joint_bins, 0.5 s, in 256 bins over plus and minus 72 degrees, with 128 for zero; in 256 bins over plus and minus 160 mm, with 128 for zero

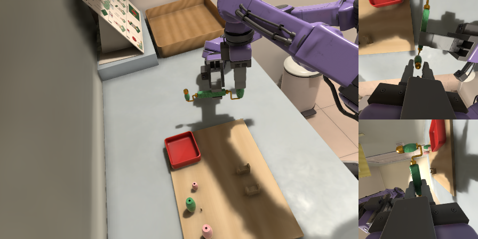R joints 72 35 107 86 -7 -54 23, 540 52 109, -8 100 -2, 0 -2 -100, 19. L joints 133 21 69 88 94 109 -152, 475 49 146, 0 1 -100, 6 -100 -1, 26. Torso joints 593. Base. Camera 476 623 604, 23 -67 -71, -97 -15 -18

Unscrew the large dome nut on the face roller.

128 128 128 128 128 128 128 0 130 128 126 128 130 127 190 0 128 128 128 128
